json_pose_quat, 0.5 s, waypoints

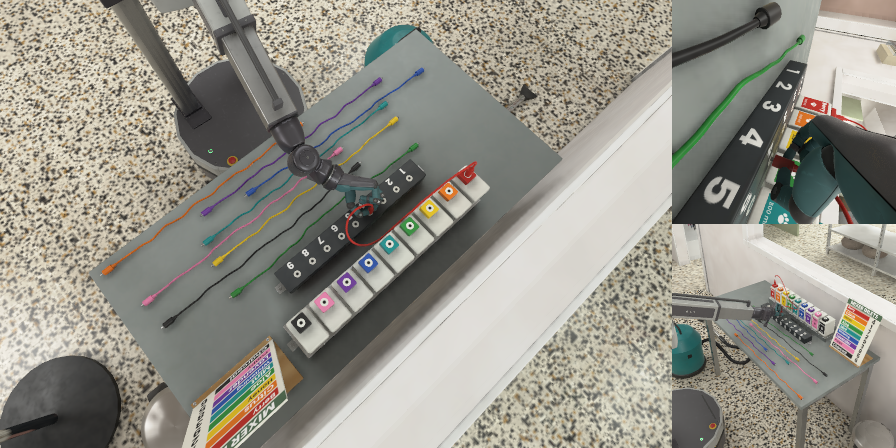R 857 4 57, 87 -16 -47, 18 98 0, 0, tips 16 36 103, 19 59 103, 7 32 70, -8 29 64, -17 31 56. Base. Camera 1008 -258 948, -20 18 -96, 61 79 2
{"arm": {"position": [0.857, 0.004, 0.057], "rotation": [0.512, 0.077, 0.854, -0.045], "gripper": 0.000, "thumb": [0.016, 0.036, 0.103], "index": [0.019, 0.059, 0.103], "middle": [0.007, 0.032, 0.070], "ring": [-0.008, 0.029, 0.064], "little": [-0.017, 0.031, 0.056]}, "base": [0.000, 0.000, 0.000]}

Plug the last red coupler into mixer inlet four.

{"arm": {"position": [0.858, 0.003, 0.046], "rotation": [0.512, 0.076, 0.854, -0.046], "thumb": [0.020, 0.055, 0.091], "index": [0.023, 0.039, 0.089], "middle": [0.007, 0.033, 0.070], "ring": [-0.008, 0.029, 0.063], "little": [-0.016, 0.031, 0.057]}}
